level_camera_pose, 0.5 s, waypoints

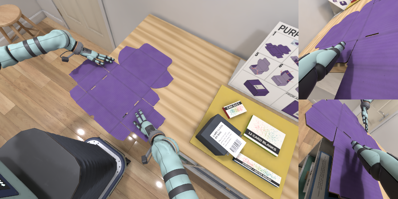R -8 661 121, -5 99 13, -47 -14 87, 24, tips 46 88 62, 22 120 81, 1 128 86. L -274 659 464, 12 98 -17, -99 10 -13, 26, tips 46 -87 63, 22 -121 81, 3 -131 83. Base. Camera 1440, 1 93 38, 100 -1 0
R498665280495599513453486587024t500500500i500500500m500500500 L432665366512598483401510487026t500500500i500500500m500500500 B500500500

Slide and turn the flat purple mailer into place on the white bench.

R499667280496599509453490588009m499482516 L426665362512598482401509488025i501500500m501503503
